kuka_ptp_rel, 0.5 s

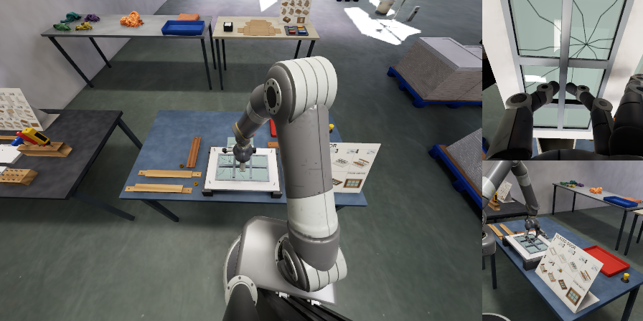R joints -28 35 4 115 -14 35 17, 475 253 905, 0 0 -100, 99 16 0, 10, tips 0 -18 176, 30 121 160, 0 15 178, -30 124 158. Torso joints 824. Base. Head 11 57. Camera 9 170 1680, 53 10 -84, 19 -98 0

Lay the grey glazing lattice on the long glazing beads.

PTP_REL {A1 0.21, A2 -2.27, A3 0.26, A4 0.16, A5 -0.38, A6 2.44, A7 -0.88}
GRIP(0.0)
SET_thumb({thumb_x 0.0, thumb_y 9.2, thumb_z -4.6})
SET_index({index_x 0.0, index_y -13.2, index_z 10.1})
SET_middle({middle_x 0.0, middle_y -14.0, middle_z -8.2})
SET_ring({ring_x 0.0, ring_y -12.0, ring_z 8.6})
